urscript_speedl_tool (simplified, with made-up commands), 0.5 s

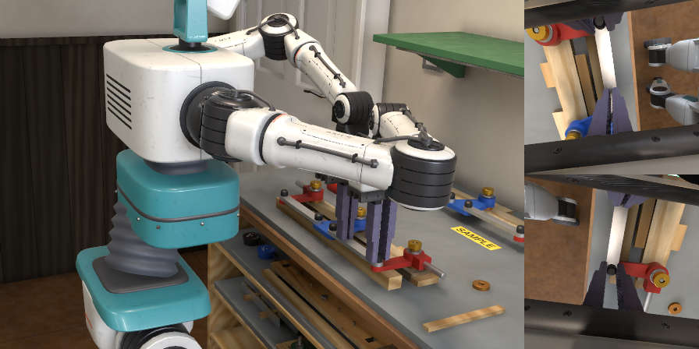R 236 547 1188, 0 100 0, 90 0 44, 17. L 185 550 1291, 0 100 0, -90 0 -44, 4. Base. Camera 623, 1 32 95, 100 -3 0

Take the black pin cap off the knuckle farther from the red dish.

right: speedl(in_tool([0.001, 0.000, -0.025, 0.00, 0.00, 0.00]), a=5)
right: rq_move(255)
left: speedl(in_tool([0.000, 0.000, 0.000, 0.00, 0.00, 0.00]), a=5)
left: rq_move(241)
set_base([0.000, 0.000, 0.000])
